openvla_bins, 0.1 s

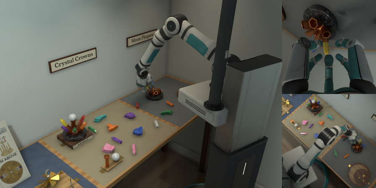R 33 -65 1978, 11 40 91, -89 -37 27, 44, tips 0 -41 147, 38 -12 147, 17 23 147, 12 -17 103, -27 -9 146. Camera 1776, 1 -88 -47

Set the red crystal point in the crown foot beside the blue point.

124 131 123 115 130 135 71 128 128 128 128 128 128 128 128 128 128 128 128 128 128 128
